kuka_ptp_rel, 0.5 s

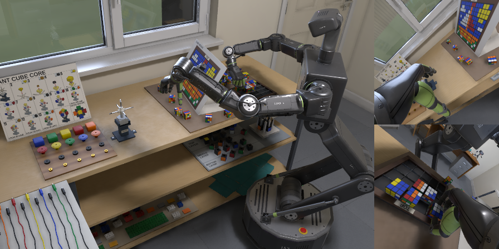R joints 77 57 -89 77 119 -95 -116, 415 -330 39, -1 0 -100, -70 71 1, 19, tips 17 24 106, 17 70 107, 6 45 63, -10 42 56, -22 42 51. L joints 87 29 -44 46 77 -88 -35, 652 254 271, 0 -1 -100, -67 74 -1, 96, tips 15 12 123, 21 -106 124, 4 -106 125, -13 -107 122, -28 -104 102. Torso joints 342. Base. Camera 289 1567 1086, 18 -80 -58, -97 -24 3

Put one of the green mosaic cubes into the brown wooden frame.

R: GRIP(29.9)
R: SET_thumb({thumb_x -1.1, thumb_y -7.5, thumb_z 0.0})
R: SET_index({index_x -1.3, index_y 8.9, index_z 0.2})
R: SET_middle({middle_x 0.0, middle_y -1.0, middle_z 6.1})
R: SET_ring({ring_x 0.2, ring_y -1.5, ring_z 6.5})
R: SET_little({little_x -0.7, little_y -0.8, little_z 4.0})
